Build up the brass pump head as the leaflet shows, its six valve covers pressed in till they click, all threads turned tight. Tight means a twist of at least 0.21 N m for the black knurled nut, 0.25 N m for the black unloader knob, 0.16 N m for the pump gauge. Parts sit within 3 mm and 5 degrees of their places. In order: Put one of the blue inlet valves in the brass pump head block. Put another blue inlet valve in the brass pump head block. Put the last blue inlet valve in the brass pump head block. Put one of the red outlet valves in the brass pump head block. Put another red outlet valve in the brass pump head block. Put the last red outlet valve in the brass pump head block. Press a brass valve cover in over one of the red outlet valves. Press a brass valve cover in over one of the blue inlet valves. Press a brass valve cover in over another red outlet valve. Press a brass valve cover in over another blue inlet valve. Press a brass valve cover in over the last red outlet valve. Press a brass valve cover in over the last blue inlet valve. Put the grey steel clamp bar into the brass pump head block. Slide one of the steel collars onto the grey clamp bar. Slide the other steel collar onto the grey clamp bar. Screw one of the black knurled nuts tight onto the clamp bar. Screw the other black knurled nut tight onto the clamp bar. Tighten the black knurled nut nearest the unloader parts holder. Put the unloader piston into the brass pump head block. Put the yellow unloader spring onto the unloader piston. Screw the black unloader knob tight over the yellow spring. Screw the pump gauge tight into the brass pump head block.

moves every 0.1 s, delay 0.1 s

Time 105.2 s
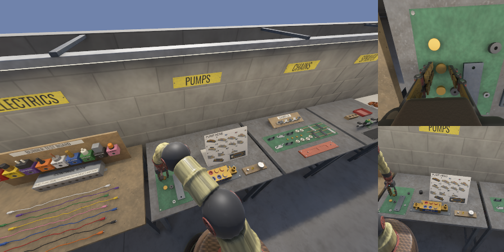C544 R448757365500600500596500528044e487604314

Re497503505
hold
R501497499500500500460
R501498498500500500460
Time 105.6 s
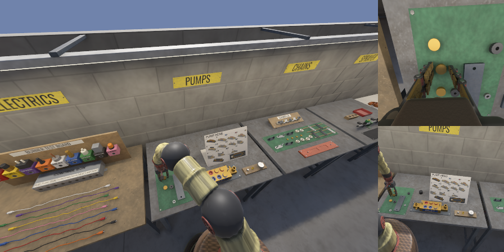C544 R448758365500600500596500528044e487604315

R501498499500500500460
hold
hold
R501498499500500500460
hold
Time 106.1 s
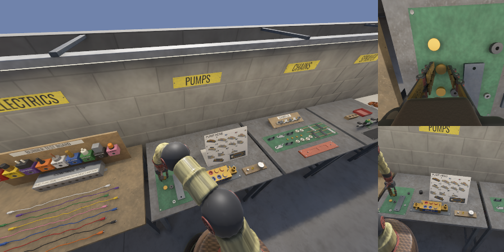C544 R448758365500600500596500528031e487604315

hold
hold
hold
hold
